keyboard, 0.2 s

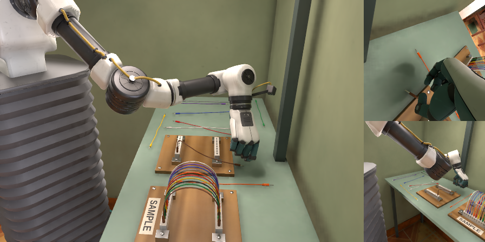R 168 475 749, -16 97 17, 25 21 -94, 8, tips 18 30 106, 18 64 108, 6 43 74, -10 40 66, -21 39 60. Base. Camera 513, 0 44 90, 100 1 0

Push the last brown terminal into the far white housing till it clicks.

> a3 f19 w5 i2 j2 x1
